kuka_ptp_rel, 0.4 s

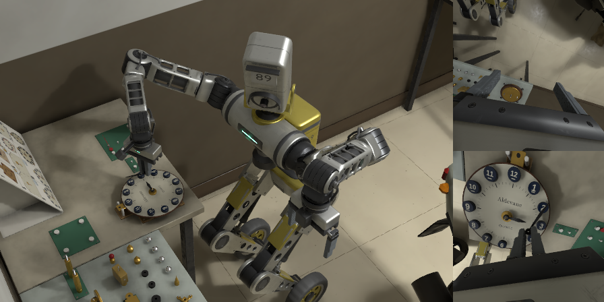R joints 117 44 -103 109 -70 90 41, 402 -166 84, 0 -1 -100, 38 -92 0, 12. L joints 0 143 4 67 140 -111 -11, 325 466 334, 0 0 -100, 0 100 0, 110. Torso joints 234. Base. Camera 1021 1009 1469, -45 -55 -70, -78 62 1

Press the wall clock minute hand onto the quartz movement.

R: PTP_REL {A1 -3.37, A2 -8.19, A3 2.07, A4 -4.70, A5 -0.57, A6 -0.96, A7 -9.70}
R: GRIP(0.0)
